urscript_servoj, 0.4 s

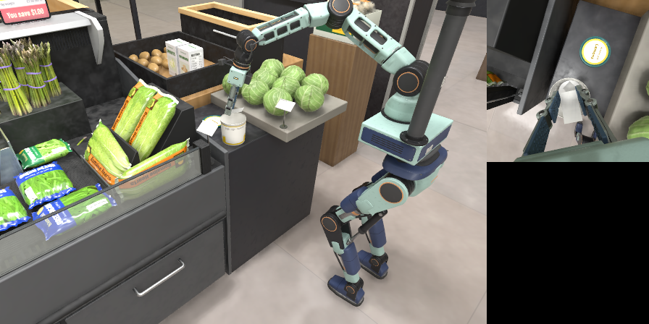R joints -6 58 59 76 123 -61 35, 557 405 953, 20 14 -97, 56 -83 0, 38. Torso joints 353. Camera -410 1216 1584, 60 -55 -58, -67 -74 0
servoj([-0.1091, 1.0046, 1.0213, 1.3219, 2.1411, -1.0598, 0.6168])
rq_move(184)
set_torso([0.353])

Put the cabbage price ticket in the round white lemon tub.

servoj([-0.1132, 1.0214, 1.0045, 1.3442, 2.1239, -1.0281, 0.6381])
rq_move(189)
